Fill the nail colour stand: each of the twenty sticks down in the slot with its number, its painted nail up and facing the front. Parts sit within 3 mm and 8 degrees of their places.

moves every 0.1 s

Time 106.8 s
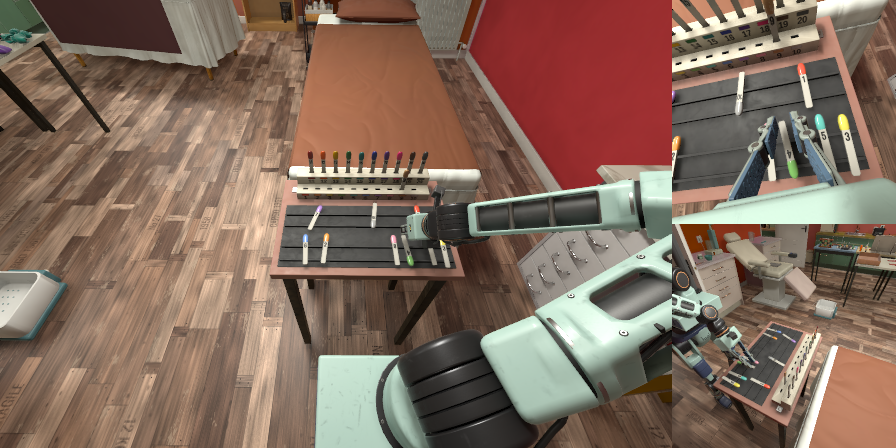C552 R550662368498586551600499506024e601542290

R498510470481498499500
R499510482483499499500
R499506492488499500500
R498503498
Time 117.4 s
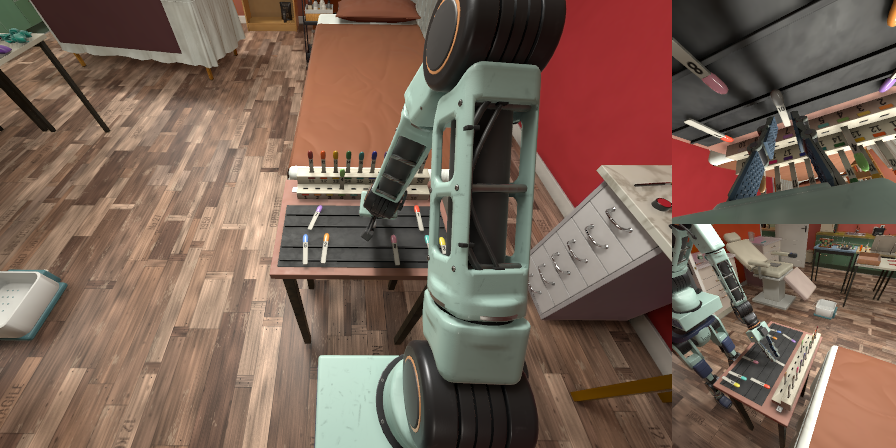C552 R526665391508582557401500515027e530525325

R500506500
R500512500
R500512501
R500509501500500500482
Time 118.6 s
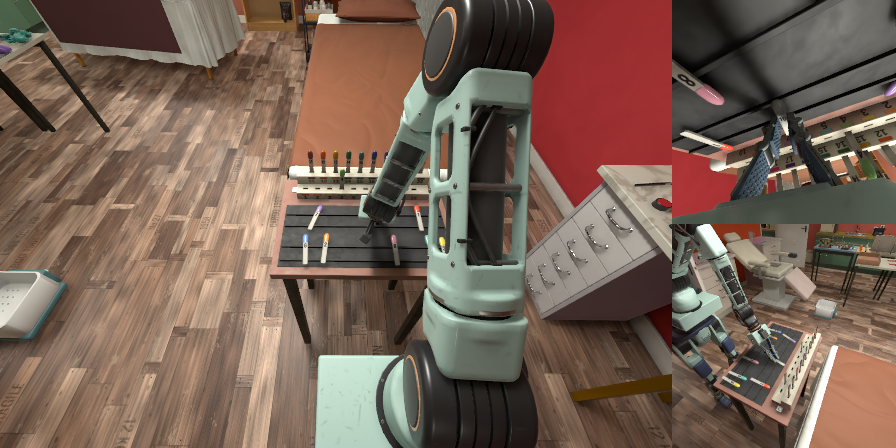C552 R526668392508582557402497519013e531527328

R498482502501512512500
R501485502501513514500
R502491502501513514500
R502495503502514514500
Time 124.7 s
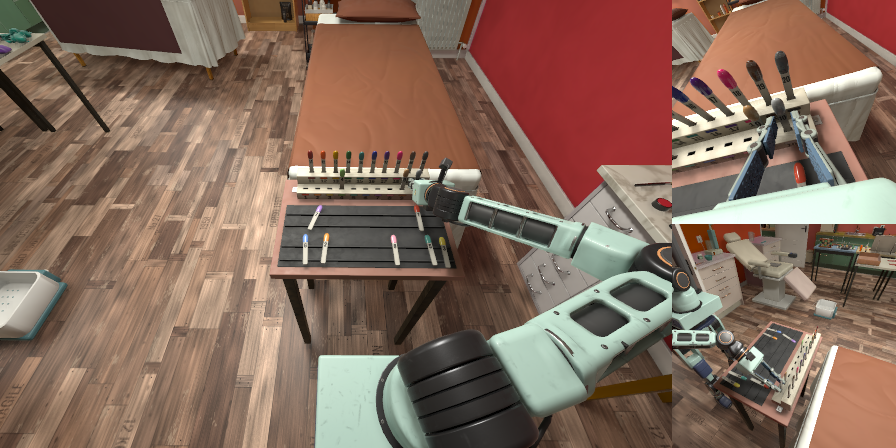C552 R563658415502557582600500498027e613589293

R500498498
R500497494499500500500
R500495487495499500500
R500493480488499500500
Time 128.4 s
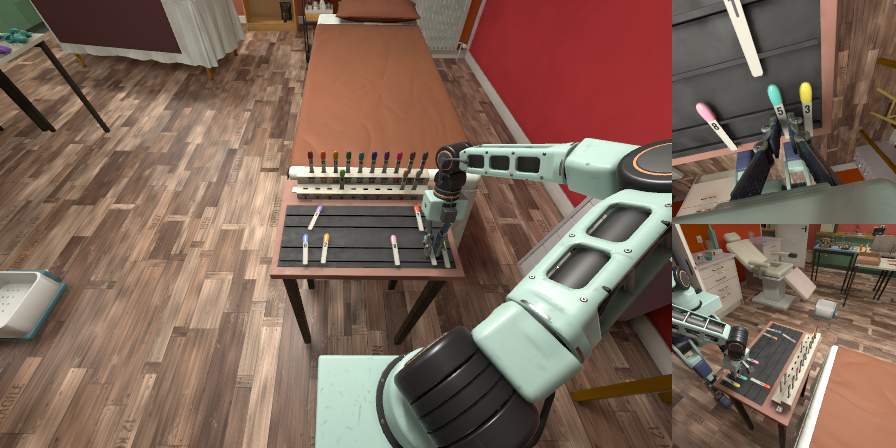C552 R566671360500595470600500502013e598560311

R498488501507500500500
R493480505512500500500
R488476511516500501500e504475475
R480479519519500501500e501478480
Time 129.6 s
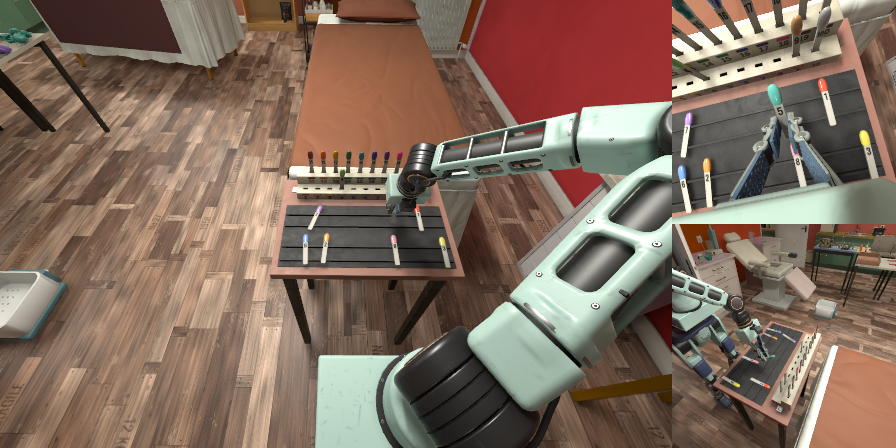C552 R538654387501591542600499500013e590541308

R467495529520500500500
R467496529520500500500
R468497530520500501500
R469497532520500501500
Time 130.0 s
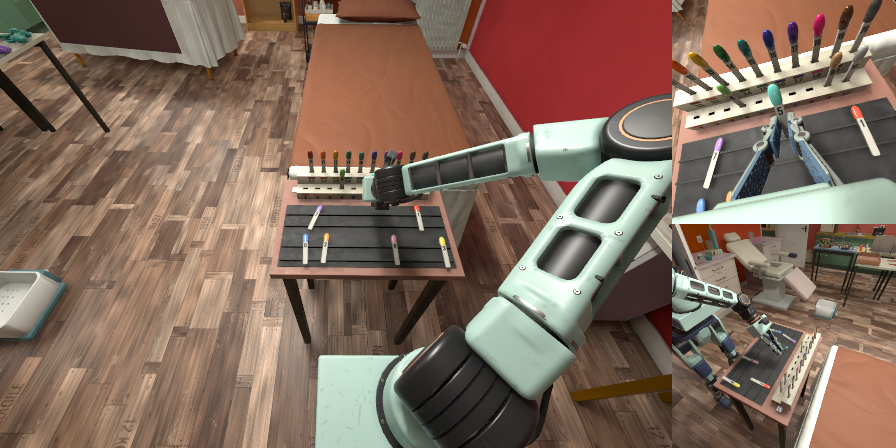C552 R523652399501575566600499500013e588552319

R471498534520501500500
R475500534520501500500
R482501531520501500500
R491503521520501500500
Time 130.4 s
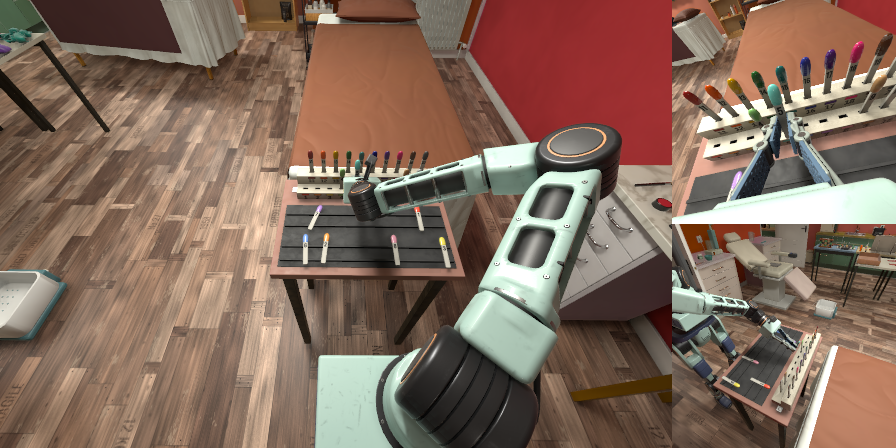C552 R512652413502553585600500498013e583569330

R497506512520500500500
R500508505516500500500
R501508501511500500500
R500507500506501500500
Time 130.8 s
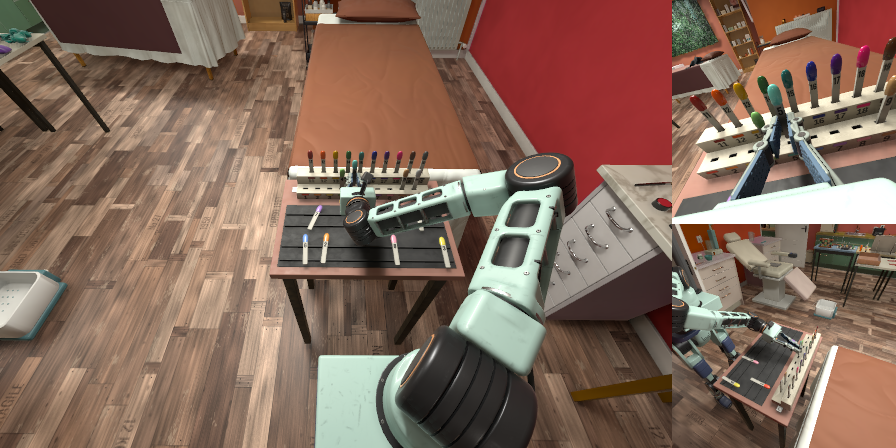C552 R511655416502531595600500498013e581584334

R500506500
R501504500
R501503500
hold
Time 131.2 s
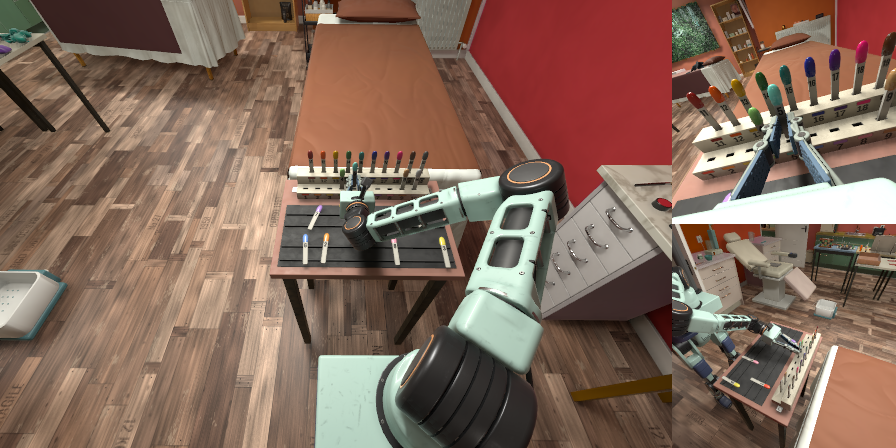C552 R511657416502530595600500497013e581586334

hold
hold
R501502500
R501505500
R501507500
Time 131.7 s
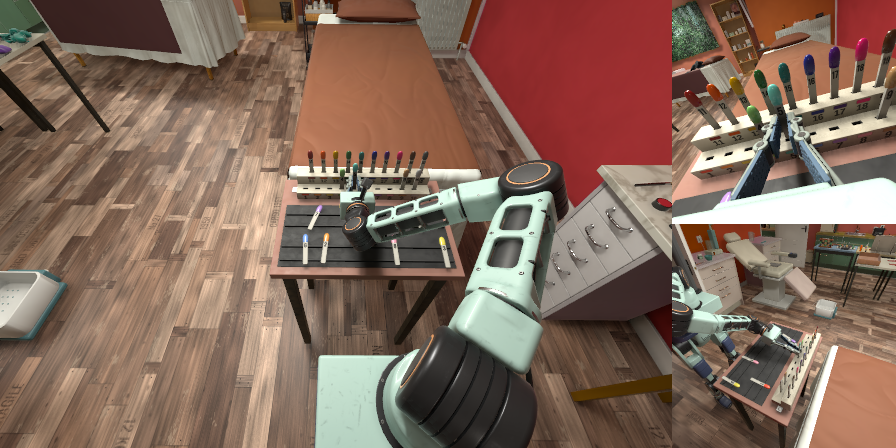C552 R512658416502530595600500497013e581587334

R500508500
R500510500500499500500
R500511500
R500508500
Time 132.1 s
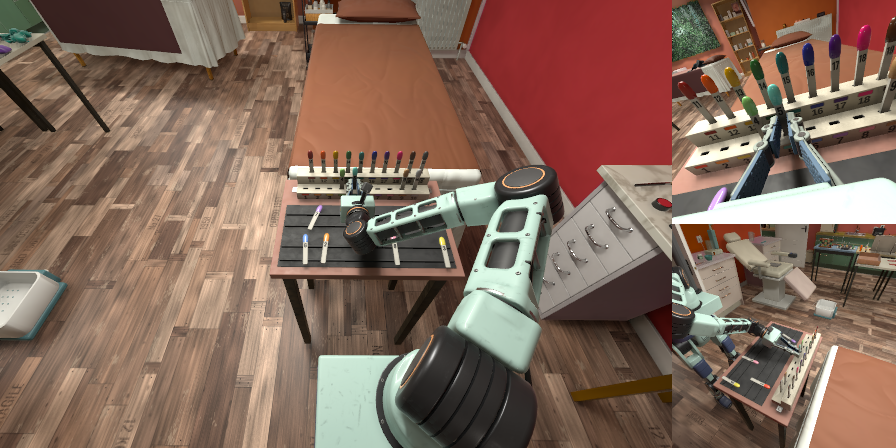C552 R512662416501530595600500498013e581590334

R500505500
R500503500
hold
hold
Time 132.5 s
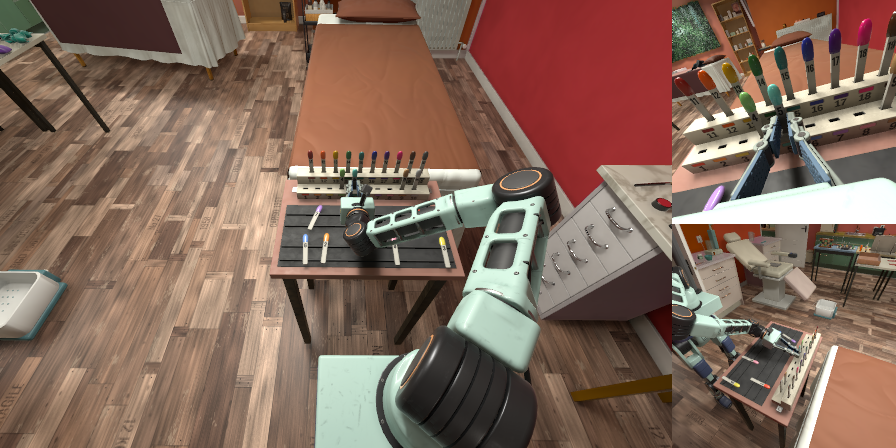C552 R512663416502529596600500498013e580591335

R500501500500500499514
hold
hold
hold
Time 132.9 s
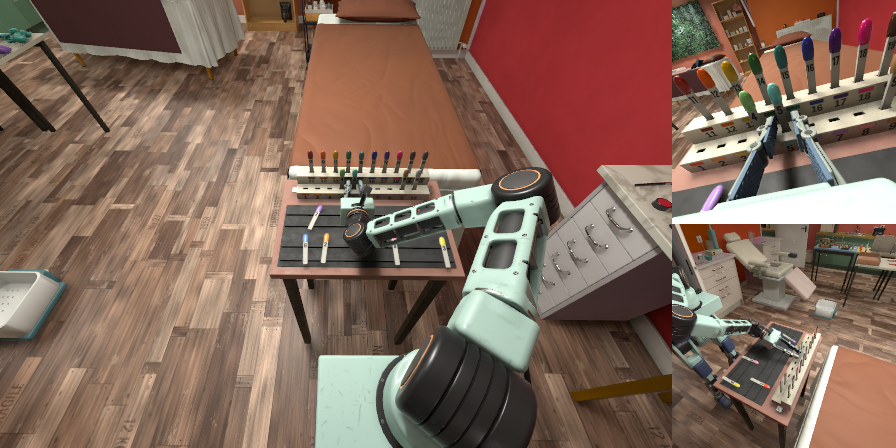C552 R512663416502529596600499498027e580591335

R500499498499500501500
R500497494
R499494488495501501500
R498492483489502501500
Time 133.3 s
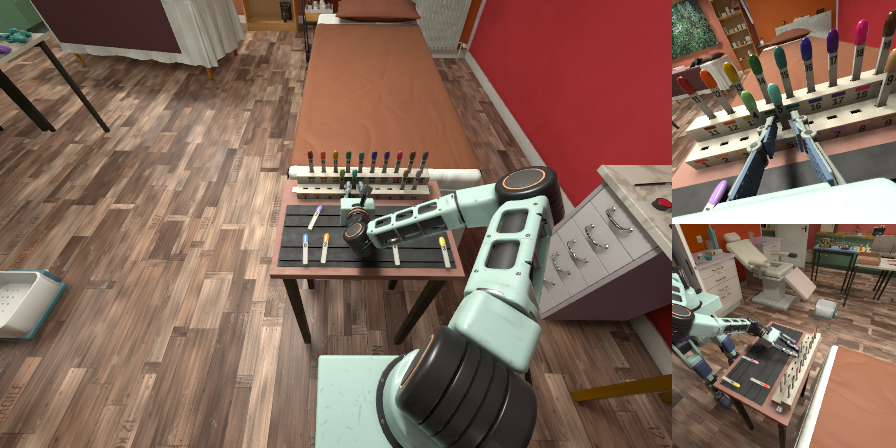C552 R511662413502533594600501498027e581589334

R496493482485503502500
R492495484483503503500
R488498488483503503500
R486499490483503502500
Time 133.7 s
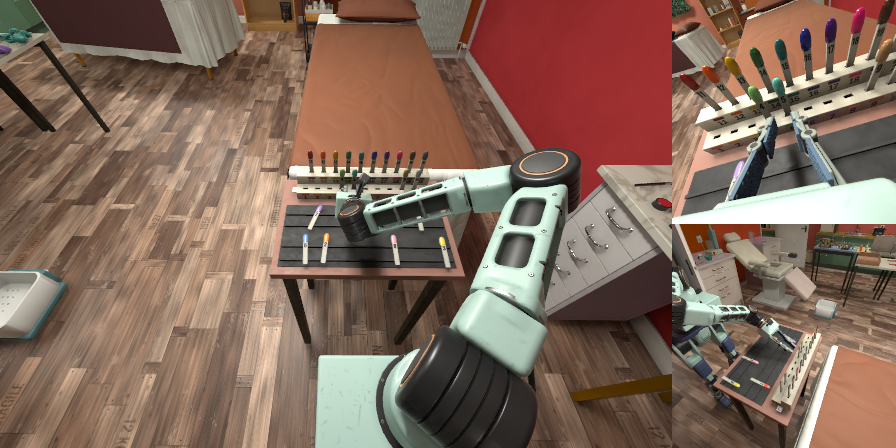C552 R508660407504554584600504493027e581579334

R485499491482502503500
R485499491482502503500
R485500491482503503500
R484500492482503503500
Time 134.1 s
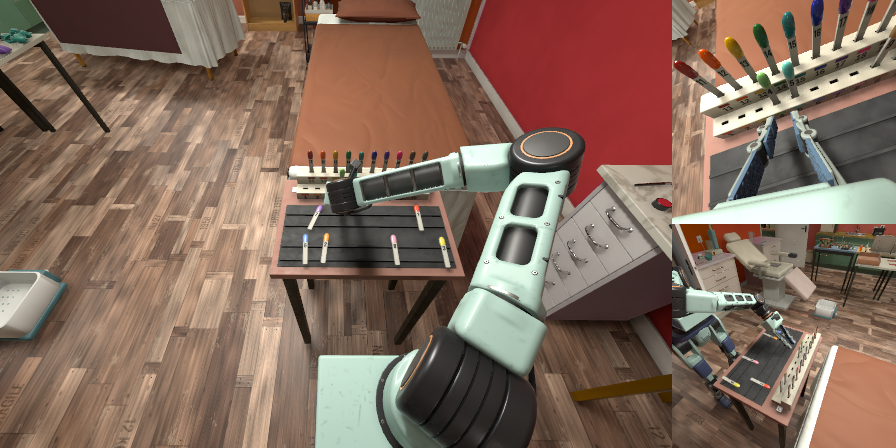C552 R501659403504575566599506488027e576571336

R485500492482503503500e490495505
R486500491482503503500
R486501491483503503500
R485500491482503503500
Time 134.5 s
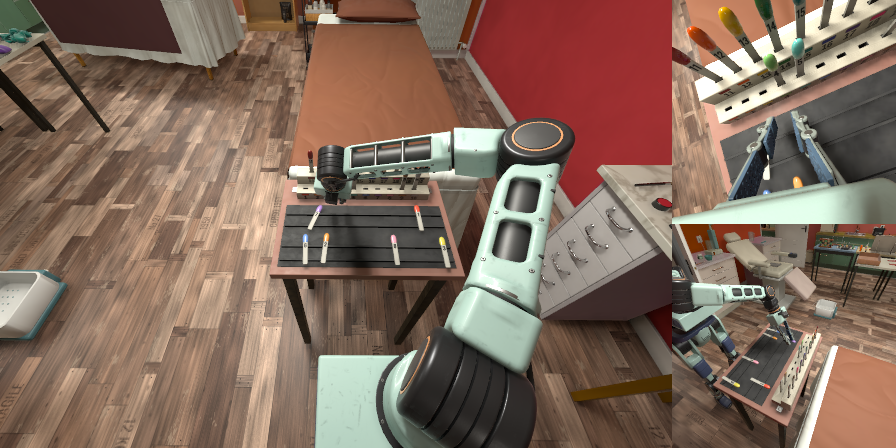C552 R494659399502590544598506482027e571570338

R485501492482503503500
R485501492483502503500
R485501492483502503500
R485501492483503503500e483514510
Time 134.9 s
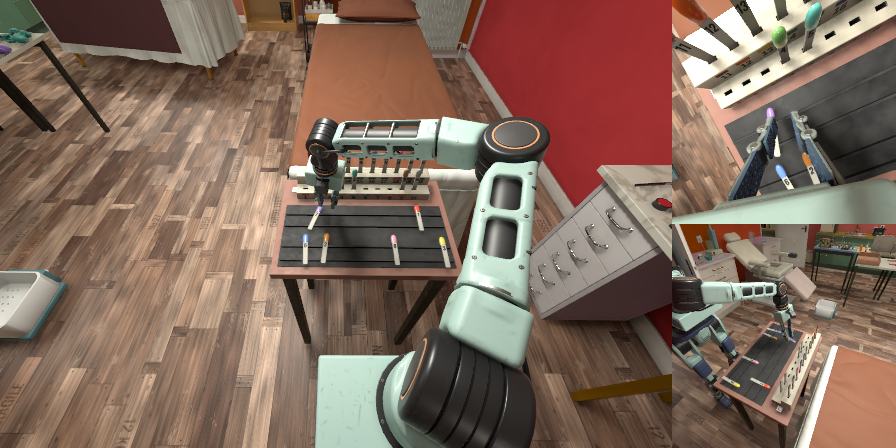C552 R488659395499598519597506477027e565572342

R485502492482503503500e480517511
R485504491482503503500e479516510
R486506492483503503500e479518509
R488508494483503502500
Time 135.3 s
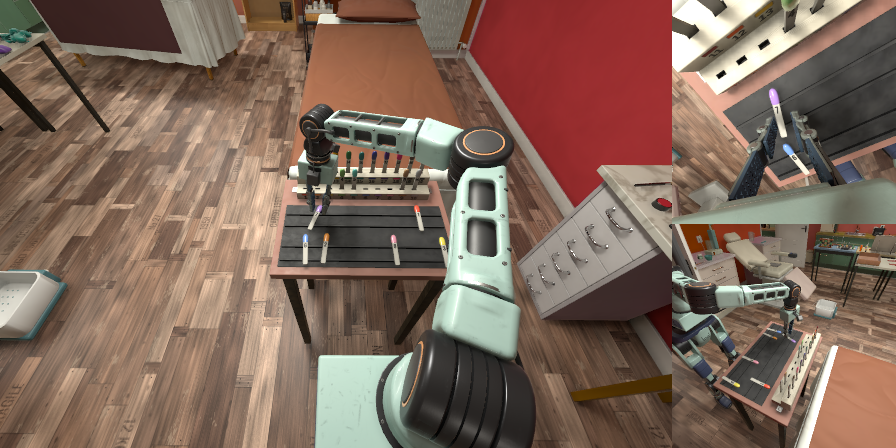C552 R481661392494600493596503471027e556579346

R490511495484502502500
R493511497486502502500
R497508499490502502500
hold
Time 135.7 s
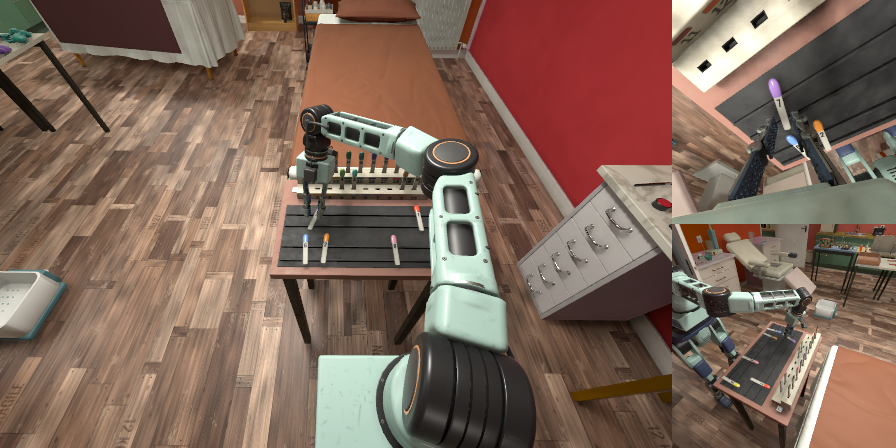C552 R478665390491595472595500468027e547587349

R500501500
hold
hold
hold
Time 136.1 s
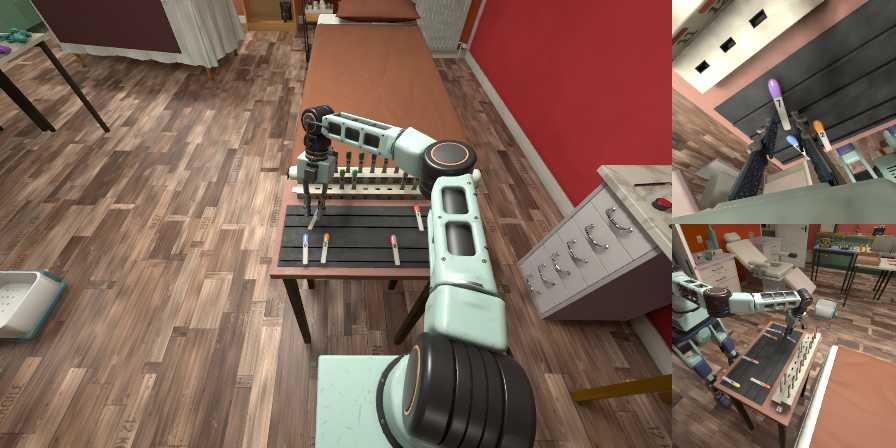C552 R478665390490595472595500468027e547587349

R500507500
R500513500501500500500
R500513500
R500509500500500500482
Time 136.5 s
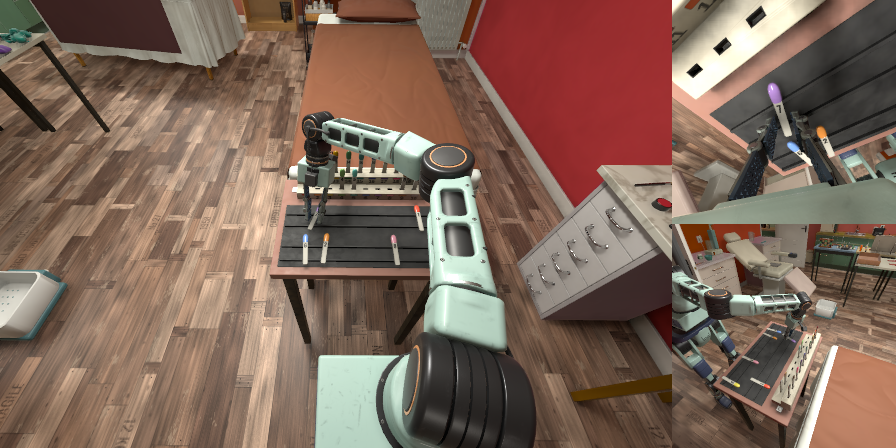C552 R478670390490596472595500468027e547589349

R500505501
R500503501
R500501500
hold
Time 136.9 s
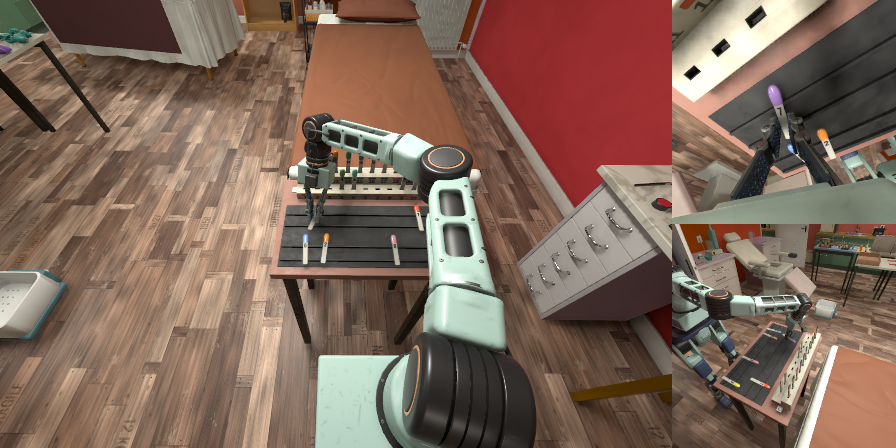C552 R478671391490596472595500468013e546590349

hold
R500495500503500499495
R501488500507499499500
R506479502513498498500
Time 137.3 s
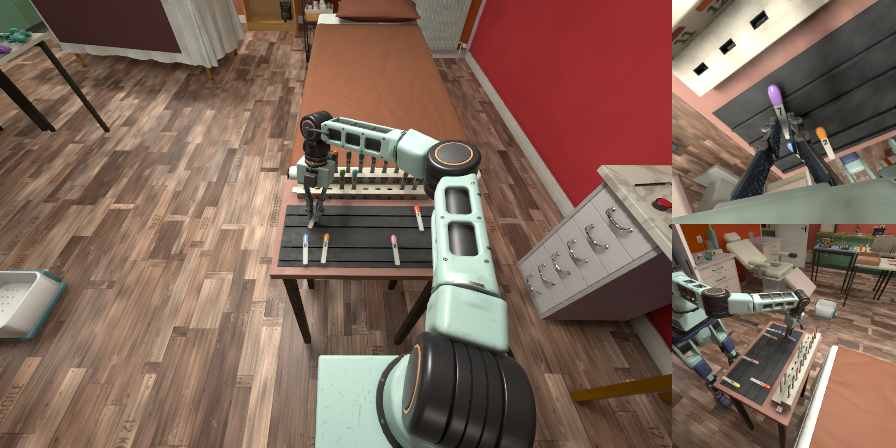C552 R479667391492597479595501469013e549587348

R512476504516498498500e527474492
R520478507518497497500e531476489
R526485510518497497500
R529489512518497497500
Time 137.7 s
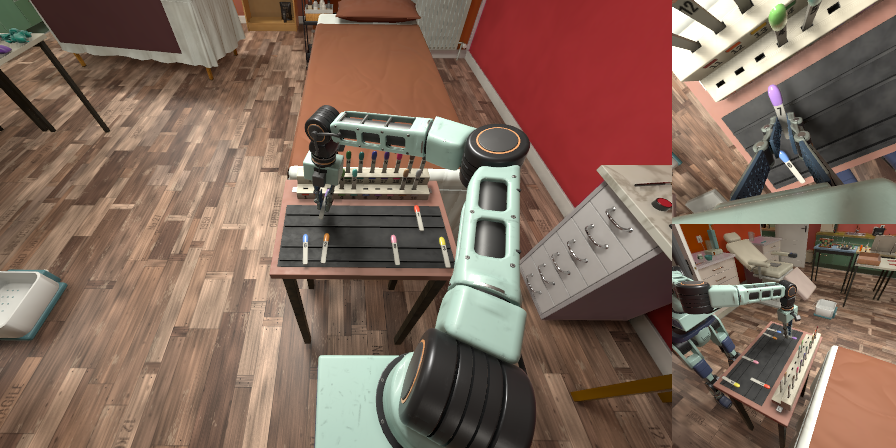C552 R488659394497600507596505474013e562576344

R531490513518497497500
R532491513518497497500
R532492512519497497500e529485481
R531492511519497496500e529488480
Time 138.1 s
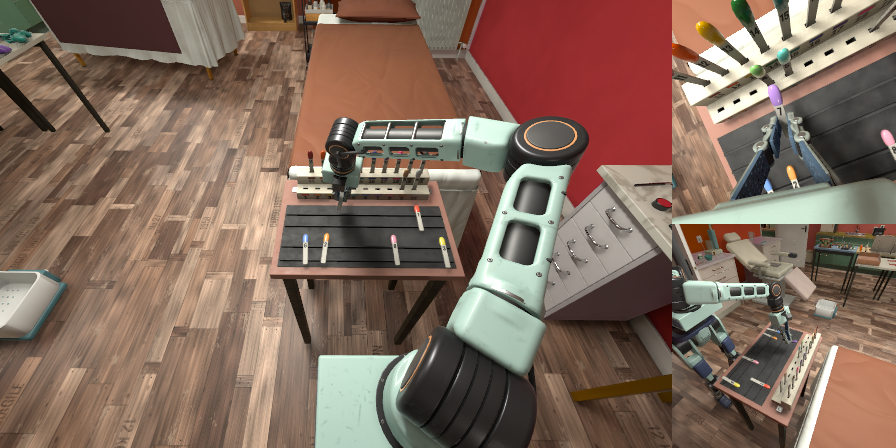C552 R502655400501594534598507480013e574568336

R531492510519497496500
R532494511519497497500
R532495511519497497500
R531496510519497497500e524505481
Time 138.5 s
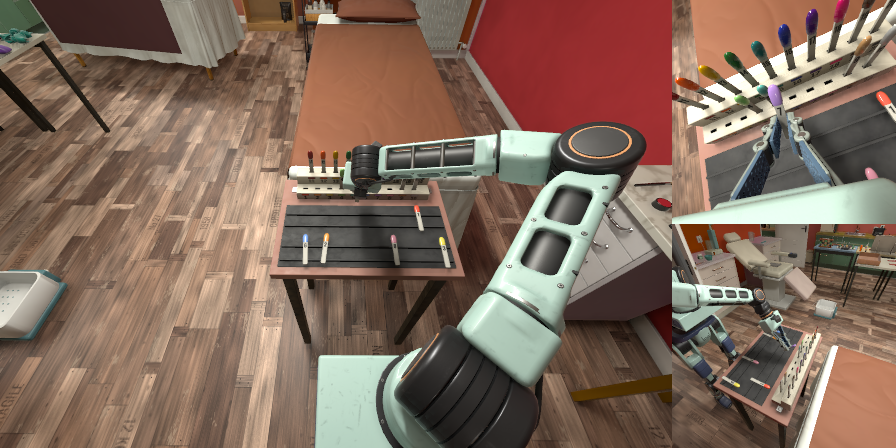C552 R515653404503580559599506486013e585565327

R530497511519497497500e525512481
R531498514519498497500e524518482
R529498517519497497500
R524499519519497496500
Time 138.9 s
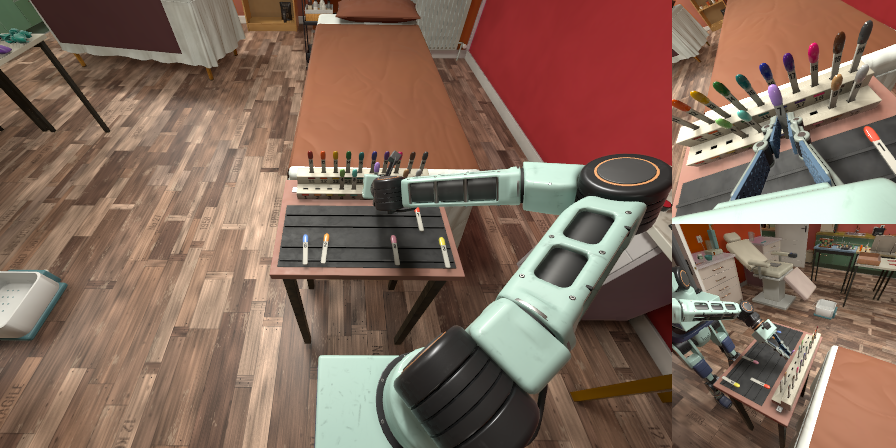C552 R528652410504561579600505492013e596571319

R518501519520497496500
R510503515520497497500
R504505509519497497500
R500506504515498498500
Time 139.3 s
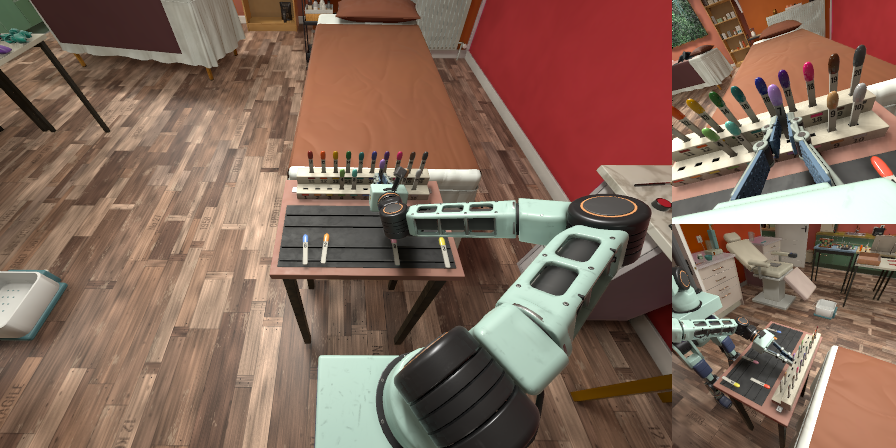C552 R532654416502537593600501497013e601587315

R499507502511499498500
R500506501506499499500
R499506500
R500503500501500500500
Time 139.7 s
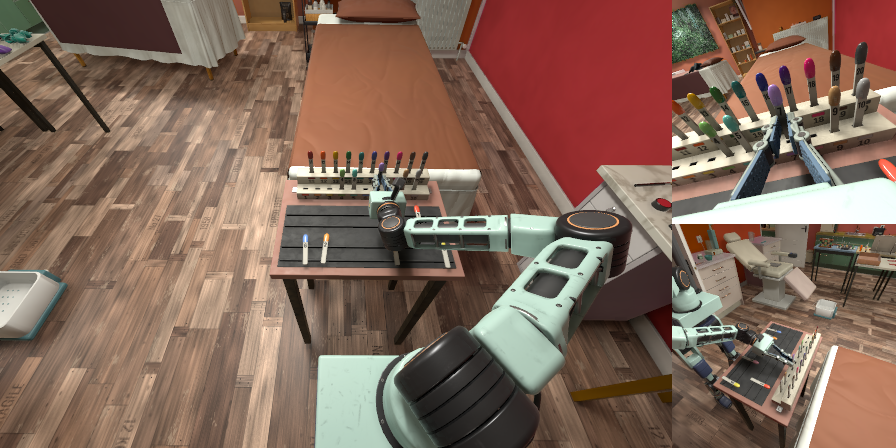C552 R532657416502529596600500498013e601596314

R500502500
hold
hold
hold
R500502499
